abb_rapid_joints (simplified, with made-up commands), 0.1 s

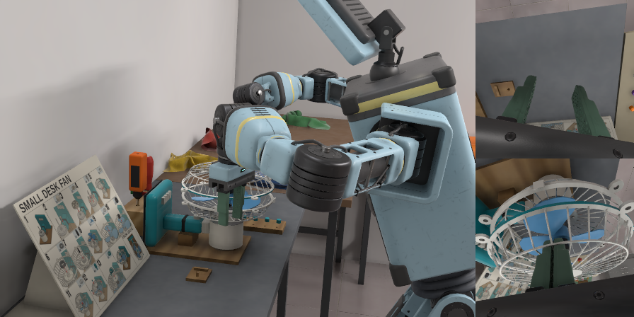R joints 114 54 -93 112 -69 59 -36, 460 -141 221, 2 58 -82, -100 4 0, 1. L joints 117 70 -87 126 97 -96 -144, 383 315 232, 0 0 -100, 35 94 0, 46. Torso joints 452. Base. Camera 121 1691 734, 17 -95 -26, -98 -19 5
T_ROB_R: MoveAbsJ [113.7,54.4,-92.8,112.3,-69.4,58.8,-35.8], v10, fine, tool0;
T_ROB_R: g_MoveTo 1.2;
T_ROB_L: MoveAbsJ [116.7,70.1,-86.5,126.3,96.8,-95.6,-143.6], v10, fine, tool0;
T_ROB_L: g_MoveTo 45.8;
Set_torso [452.0];
Set_base [0.0,0.0,0.0];

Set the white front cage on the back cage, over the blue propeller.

T_ROB_R: MoveAbsJ [111.9,54.6,-93.5,112.6,-71.1,57.2,-36.2], v150, fine, tool0;
T_ROB_R: g_MoveTo 0.3;
Set_base [0.1,0.0,0.0];
